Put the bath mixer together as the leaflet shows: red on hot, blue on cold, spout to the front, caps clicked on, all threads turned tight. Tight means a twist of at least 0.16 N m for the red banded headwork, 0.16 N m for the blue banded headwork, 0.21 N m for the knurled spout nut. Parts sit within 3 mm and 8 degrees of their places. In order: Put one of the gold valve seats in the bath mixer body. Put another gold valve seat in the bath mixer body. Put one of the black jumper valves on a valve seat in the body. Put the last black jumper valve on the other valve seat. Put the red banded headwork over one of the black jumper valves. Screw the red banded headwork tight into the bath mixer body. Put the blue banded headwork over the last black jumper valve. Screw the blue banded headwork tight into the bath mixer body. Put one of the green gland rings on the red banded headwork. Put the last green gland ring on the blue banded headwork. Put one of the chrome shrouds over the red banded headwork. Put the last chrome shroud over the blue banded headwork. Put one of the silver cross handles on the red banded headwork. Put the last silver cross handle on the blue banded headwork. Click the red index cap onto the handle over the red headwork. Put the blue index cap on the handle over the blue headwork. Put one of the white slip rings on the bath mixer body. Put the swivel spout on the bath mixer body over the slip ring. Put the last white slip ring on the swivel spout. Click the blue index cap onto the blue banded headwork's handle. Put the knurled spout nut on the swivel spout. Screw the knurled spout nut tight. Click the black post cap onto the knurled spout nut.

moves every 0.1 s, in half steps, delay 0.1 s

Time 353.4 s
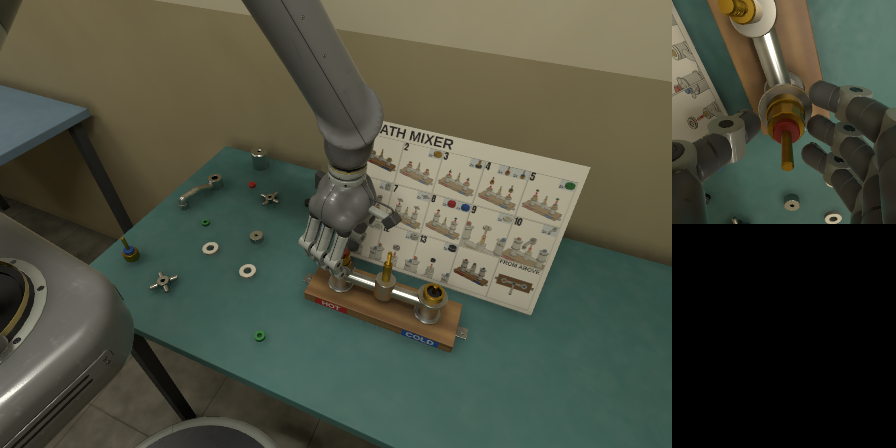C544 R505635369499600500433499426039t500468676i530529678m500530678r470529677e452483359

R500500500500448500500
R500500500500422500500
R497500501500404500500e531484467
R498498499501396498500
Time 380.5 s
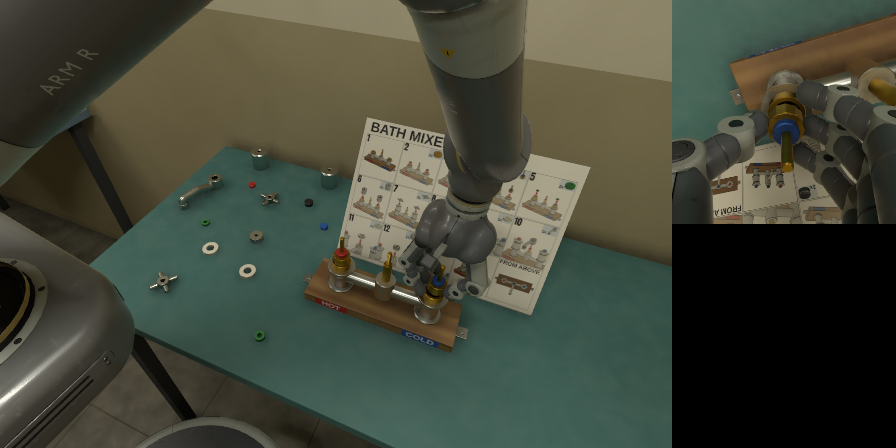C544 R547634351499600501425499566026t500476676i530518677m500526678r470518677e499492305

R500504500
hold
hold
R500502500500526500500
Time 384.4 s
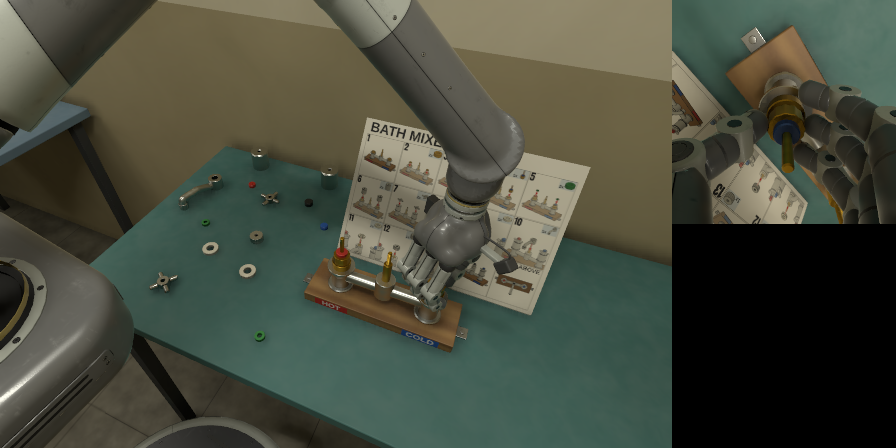C544 R547635352499600499414499449032t500473676i530521677m500528679r470521677e472502361

Rt500495500i500507501m500502500r500508501
Ri500506501
Rm500499499
R500500500500496500500
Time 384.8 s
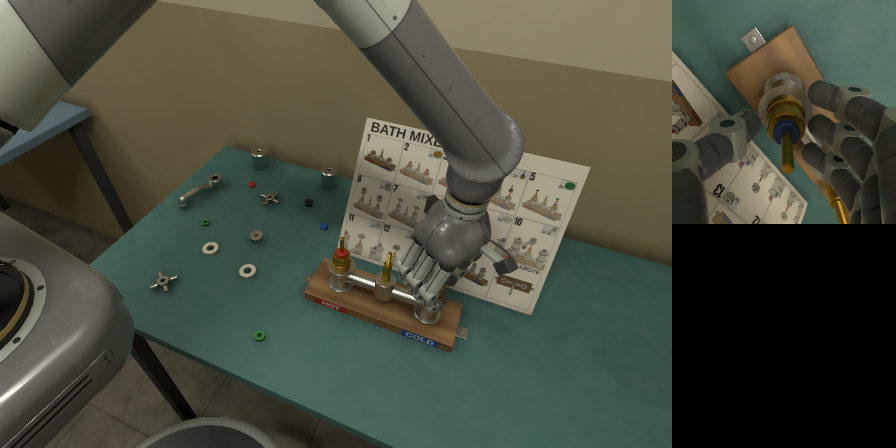C544 R547635352499600499414499448040t500468676i530529678m500531679r470529678e473502361

R500500500500474500500
R500498500500450500500
R499498502500424500500e519474464
R499498502500402500500
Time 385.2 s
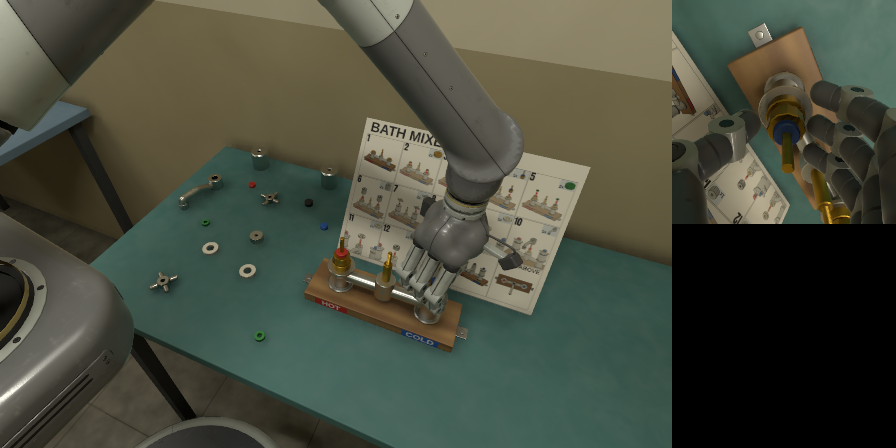C544 R547635352499600499432499427039t500468676i530530678m500530678r470530678e475498356

R498498499500394500500
R497500501500394500500
R497500501500394500500t500500499
R498500499499394502500
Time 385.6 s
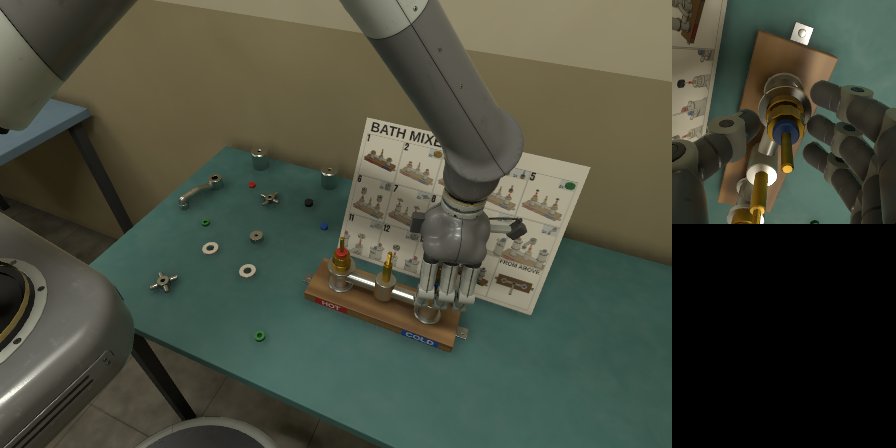C544 R547635352501600499507499400039t500467676i530530678m500530678r470530678e479493347

R497500497499396502500
R498498499502396501500
R498498499502394501500
R499500497500394500500
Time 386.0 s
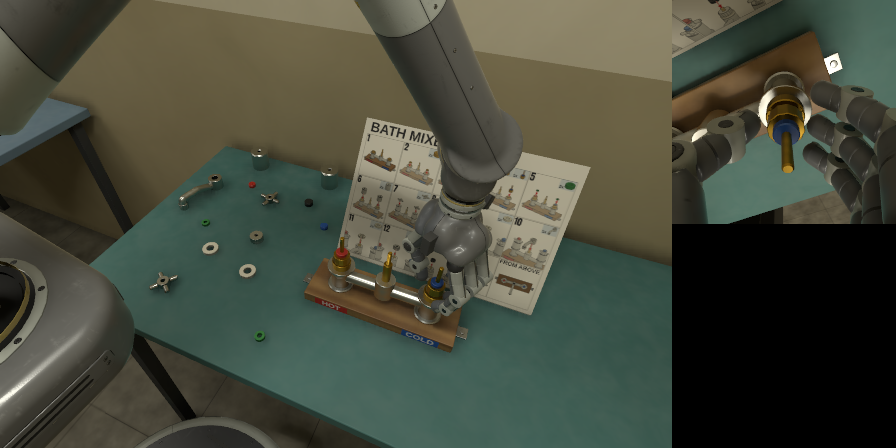C544 R546635352501600499579499438039t500468676i530530678m500530678r470530678e484489337

R499500497500396500500
R499500497500396500500
R499500497500394500500
R501500498499394502500
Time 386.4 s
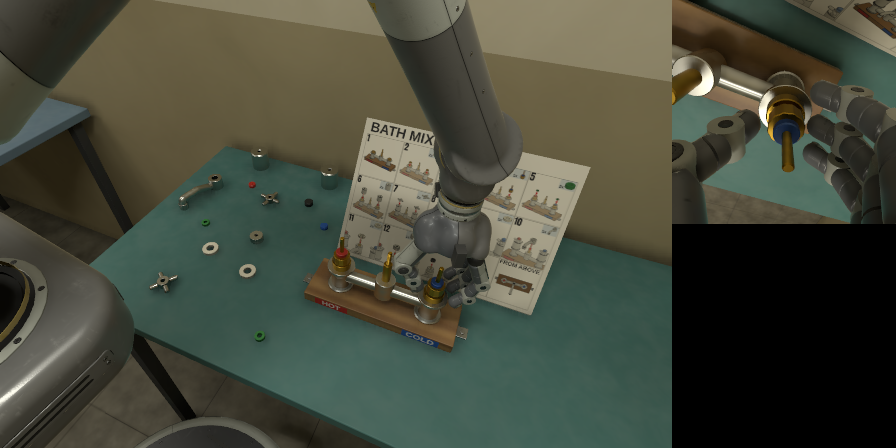C544 R546635351502600500599498516039t500468676i530530678m500530678r470530678e488488328

R501500498499394502500
R501500498500396500500
R501500498500396500500
R503500499500394500500
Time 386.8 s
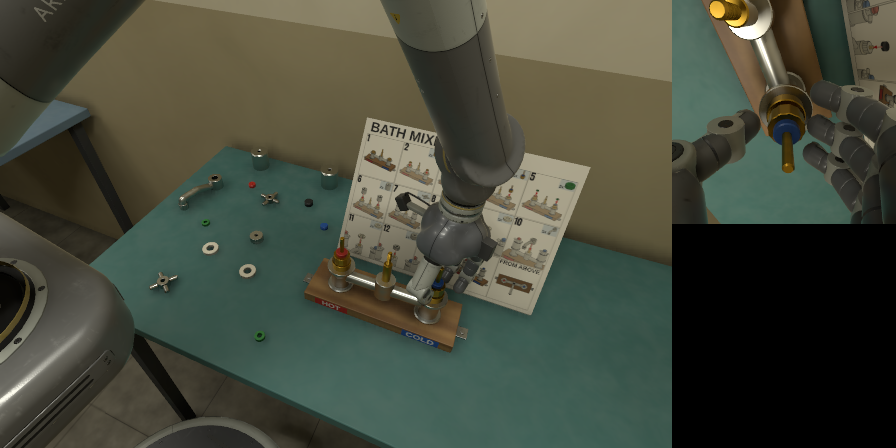C544 R546635351501600501555499584039t500468676i530530678m500530678r470530678e493488319

R503500499500394500500
R503500499499394502500
R503500499499396502500
R502500501502400501500
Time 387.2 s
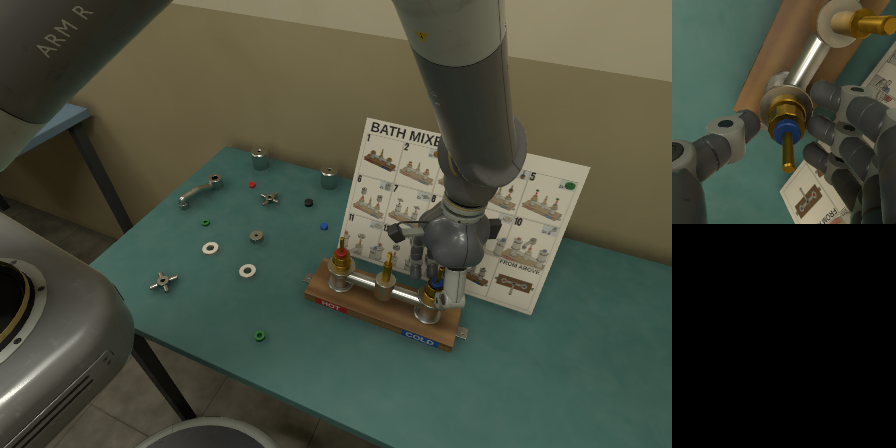C544 R547635351500600501475499597039t500468676i530530678m500530678r470530678e497490310

R502500501502414501500
R500500500500436500500t500504500i500496500m500496500r500496500
R499500502500466500500t500510500i500495500m500490500r500495500
Ri500495500r500495500
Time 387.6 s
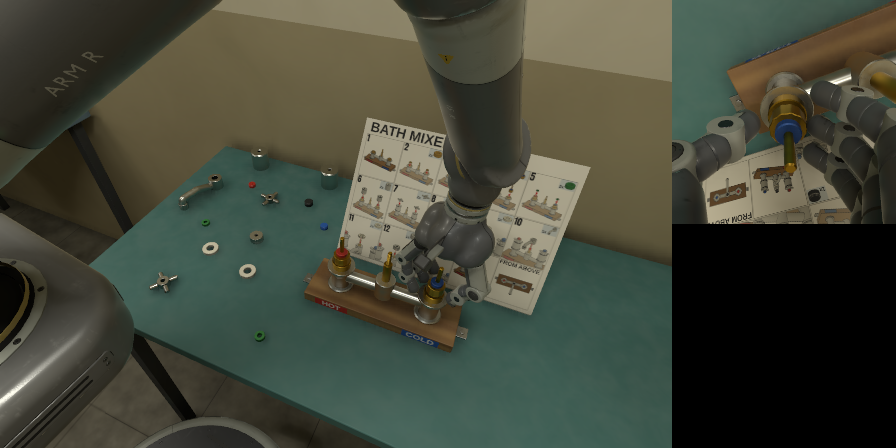C544 R547635351499600501426499567036t500469676i530528678m500529678r470528678e499492305

Rt500504500i500495500m500501500r500495500
Ri500495500r500495500
Rt500507498i500496499m500494498r500497499
Rt500516494i500493497m500488497r500494497
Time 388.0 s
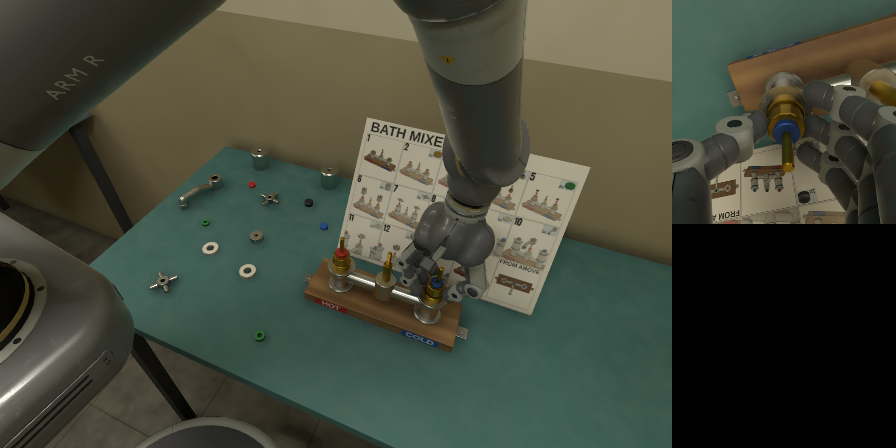C544 R547635351499600501425498566030t500475676i530522678m500528678r470522678e499492305

Rt500522491i500491496m500484496r500491496
R500500500500504500500t500518493m500486497r500493498
R497498501500526500500t500516494i500496499m500485496
R497498501500552500500t500514495i500500501r500499501
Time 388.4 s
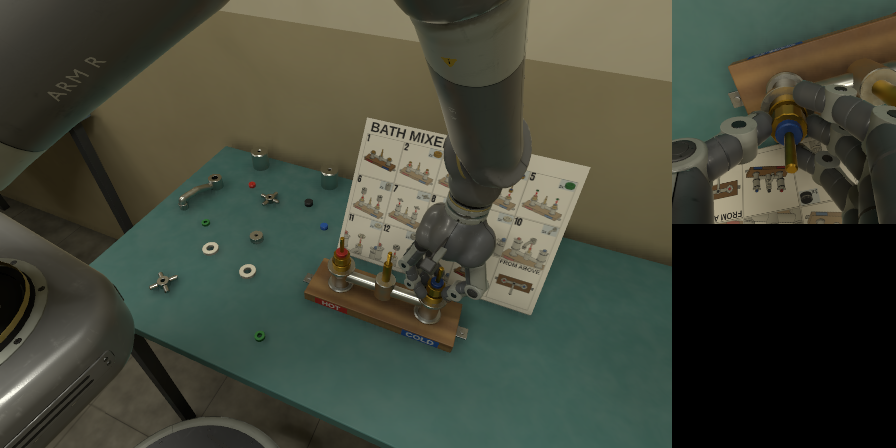C544 R547635351499600501428498569024t500479675i530514674m500527679r470514675e499492305

R495500502498578499500t500511496m500486497r500501501
R495500502498598499500t500509497i500503501m500487497r500502501
R497500503500606500500t500508497i500503501m500488497r500503501e485488533
R497500503500606500500t500507498i500503501m500490498r500504501
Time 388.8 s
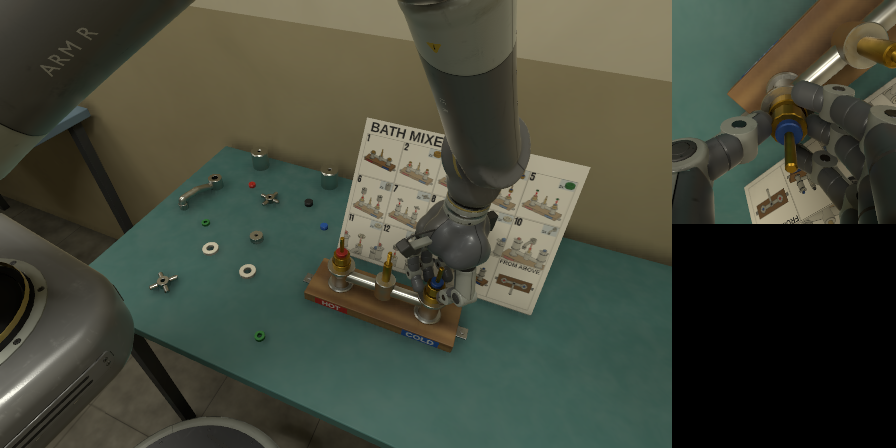C544 R547635350500600501483499599025t500478675i530515676m500527679r470515676e496490312

R499500502498606499500t500506498i500503501
R499500504498608499500t500505498m500491498
R499500504500608500500r500502500
R499500502500606500500
